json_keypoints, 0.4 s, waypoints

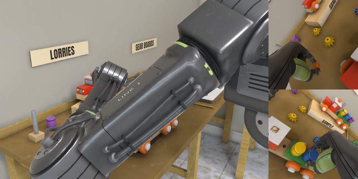R 404 -6 893, -1 0 -100, 97 25 -1, 18, tips 16 24 125, 16 68 125, 6 45 63, -10 43 56, -22 42 50. L 439 220 871, 0 0 -100, -100 9 0, 5, tips 16 -33 124, 16 -60 125, 7 -45 63, -10 -43 56, -22 -42 51. Base. Camera -146 585 1244, 72 -61 -34, -65 -76 1
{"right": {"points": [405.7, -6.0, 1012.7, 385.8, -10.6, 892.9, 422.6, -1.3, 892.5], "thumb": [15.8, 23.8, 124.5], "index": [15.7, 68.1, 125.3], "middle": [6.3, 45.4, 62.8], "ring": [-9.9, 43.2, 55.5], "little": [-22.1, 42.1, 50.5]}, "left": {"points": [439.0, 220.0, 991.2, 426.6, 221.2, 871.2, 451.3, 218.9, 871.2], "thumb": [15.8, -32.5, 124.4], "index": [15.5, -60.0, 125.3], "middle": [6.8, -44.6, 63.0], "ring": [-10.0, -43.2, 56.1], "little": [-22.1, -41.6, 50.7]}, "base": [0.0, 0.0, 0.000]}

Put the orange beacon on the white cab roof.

{"right": {"points": [406.5, -5.9, 1005.0, 393.9, -8.7, 885.1, 416.0, -3.1, 884.9], "thumb": [16.9, 35.6, 122.2], "index": [16.3, 57.7, 123.2], "middle": [6.4, 44.6, 63.4], "ring": [-10.0, 43.4, 55.4], "little": [-21.4, 41.2, 51.1]}, "left": {"points": [438.8, 220.2, 991.3, 428.9, 221.1, 871.3, 448.8, 219.3, 871.3], "thumb": [17.2, -44.3, 121.2], "index": [17.6, -48.9, 121.4], "middle": [6.7, -44.6, 62.9], "ring": [-10.1, -43.4, 56.0], "little": [-21.8, -41.6, 50.6]}}
